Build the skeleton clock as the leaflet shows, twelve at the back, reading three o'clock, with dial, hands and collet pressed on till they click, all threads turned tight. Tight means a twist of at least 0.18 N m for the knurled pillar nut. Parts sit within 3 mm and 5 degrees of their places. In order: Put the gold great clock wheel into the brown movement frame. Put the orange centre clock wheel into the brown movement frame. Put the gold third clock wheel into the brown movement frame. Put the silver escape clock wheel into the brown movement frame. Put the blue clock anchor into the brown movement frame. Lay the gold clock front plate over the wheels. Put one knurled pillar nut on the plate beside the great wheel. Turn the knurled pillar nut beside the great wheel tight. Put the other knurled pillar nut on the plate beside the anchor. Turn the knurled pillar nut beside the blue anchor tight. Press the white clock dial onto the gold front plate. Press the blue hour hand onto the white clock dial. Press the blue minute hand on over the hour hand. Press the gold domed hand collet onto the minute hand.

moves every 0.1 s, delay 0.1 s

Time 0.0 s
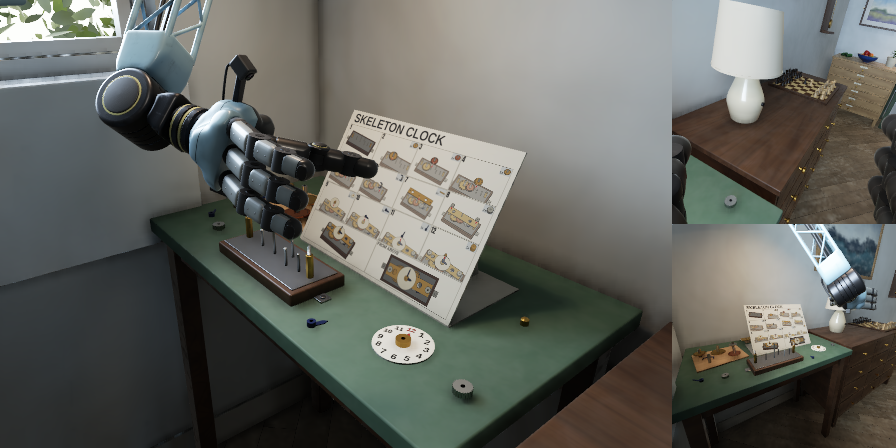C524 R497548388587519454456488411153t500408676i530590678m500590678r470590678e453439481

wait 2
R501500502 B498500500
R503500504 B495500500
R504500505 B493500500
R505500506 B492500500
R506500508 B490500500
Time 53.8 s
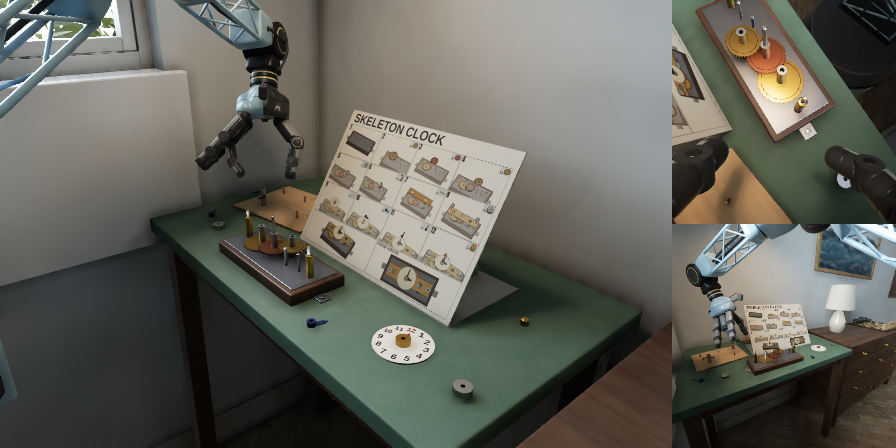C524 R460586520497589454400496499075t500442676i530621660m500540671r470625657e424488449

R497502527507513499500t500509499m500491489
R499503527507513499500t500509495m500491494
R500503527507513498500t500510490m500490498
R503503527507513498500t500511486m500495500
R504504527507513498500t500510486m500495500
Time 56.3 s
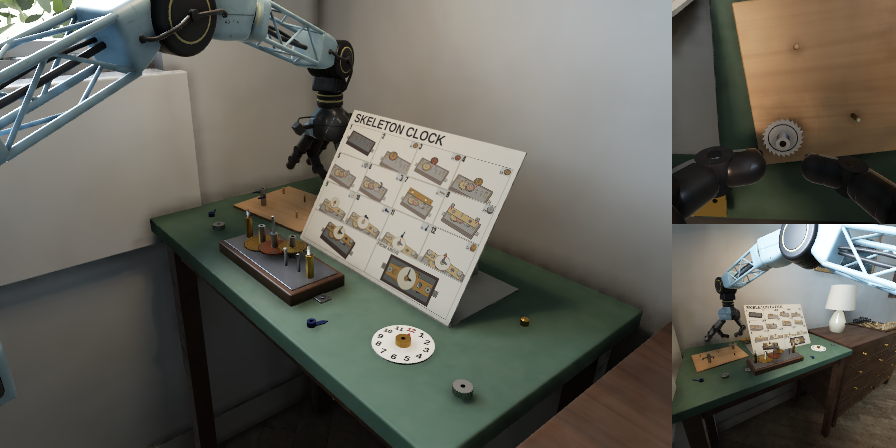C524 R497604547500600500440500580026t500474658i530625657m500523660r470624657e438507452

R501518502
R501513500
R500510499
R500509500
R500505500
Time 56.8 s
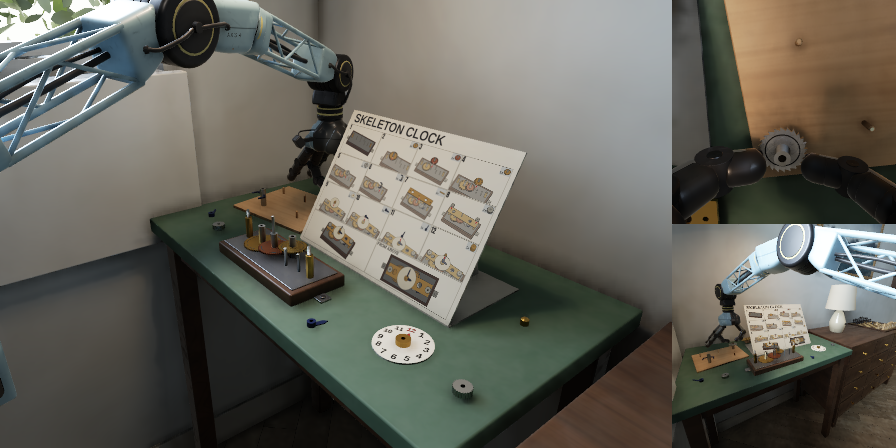C524 R497611548500600499440501580026t500474658i530625657m500523660r470624657e439511453

hold
hold
Rt500504500m500497501
Rt500505500m500495501
Rt500505500m500495500
Rt500504500m500494500
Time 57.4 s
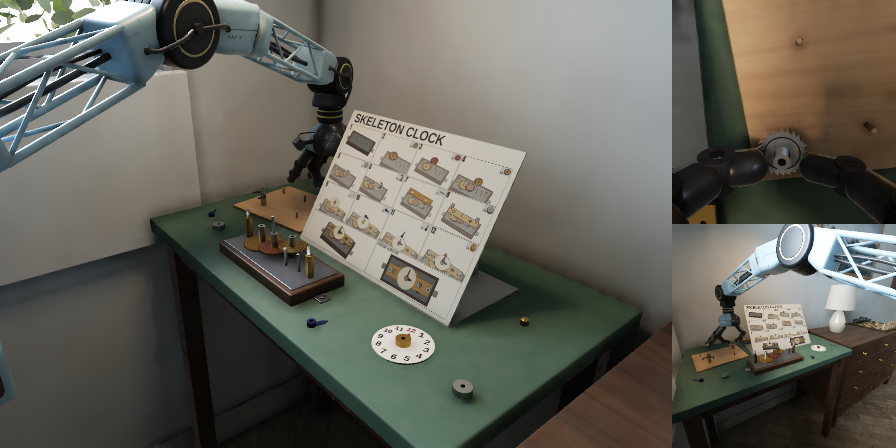C524 R497611548500600499440500580020t500477658i530625657m500520661r470624657e439511453

Rt500503500m500494500
Rt500503500m500495500
Rt500504500m500494500
Rt500504500m500494500
Rt500500499m500499499
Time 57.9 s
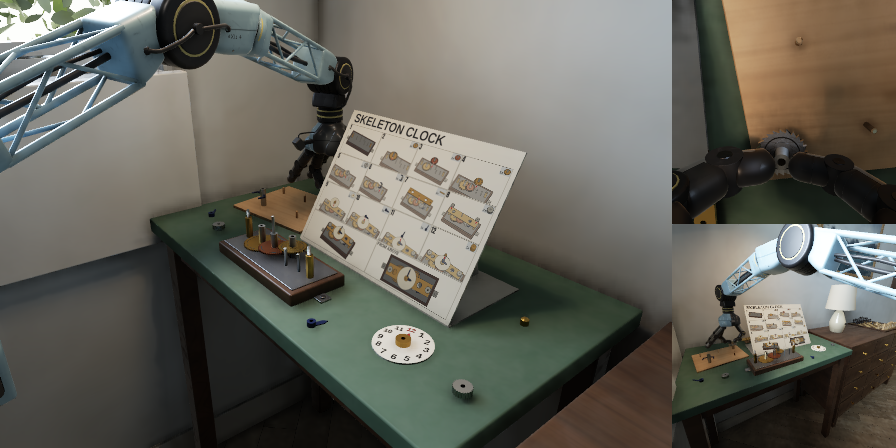C524 R497611548500600499440500580008t500482659i530625657m500513661r470624657e439511453

Rt500502497i500498502m500495496r500498502
R500499500i500495504r500495505
R500497500t500503499i500495504m500495498r500494505
R500494500t500504499i500495504m500495498
R500493500i500492506m500494498r500497502
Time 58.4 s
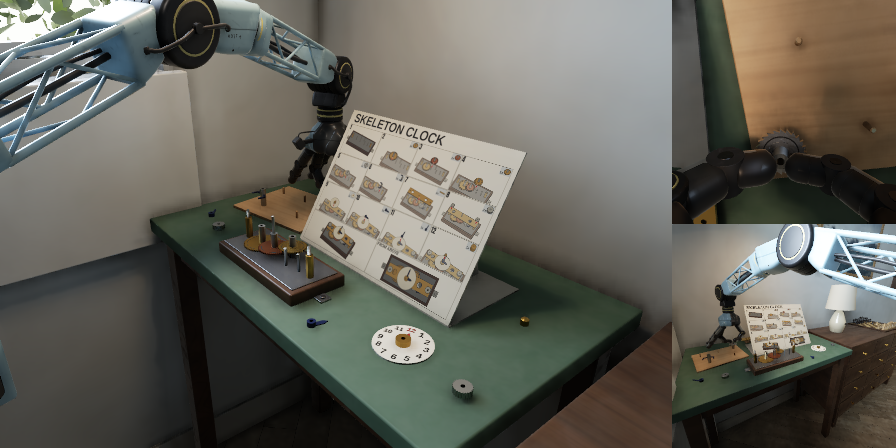C524 R497611548500600499440501580006t500482658i530620661m500511660r470617663e439510453

R500493500t500505498i500492506m500493497r500499500
R500493500t500506497i500492506m500492496r500500499
R500492500i500493505m500491495r500501499
R500491500t500507496i500494504m500490495r500502498
R500489500m500489494r500502498
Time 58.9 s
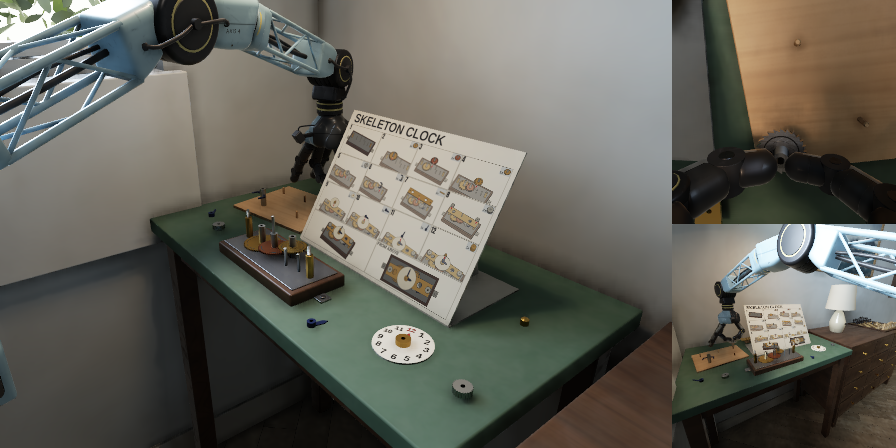C524 R497607548500600499440500580005t500482658i530609669m500511660r470609670e438509452

R500486500t500508496i500496502r500502498
R500486499i500496502m500488493r500503498
Ri500495503r500503498
Ri500494503
hold
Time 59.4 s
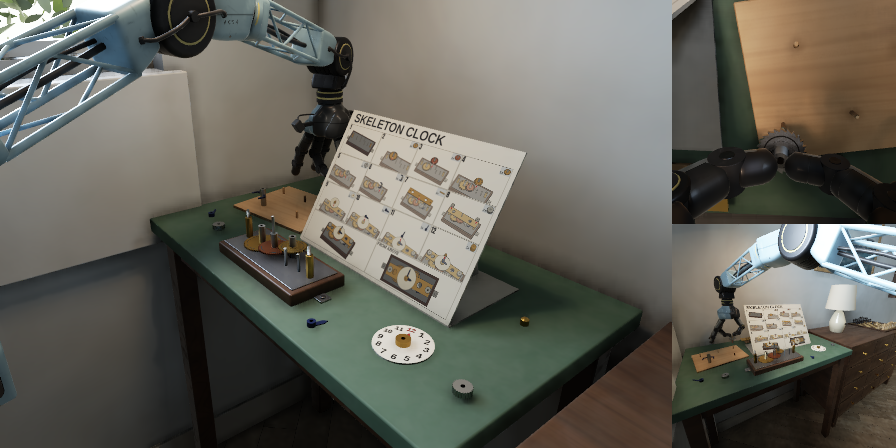C524 R497601548500600499440500580005t500482659i530602673m500511660r470606672e438507452

hold
R487495503t500509495i500496501r500502498
R473490505
R463484498500499499500
R463482485500498499500
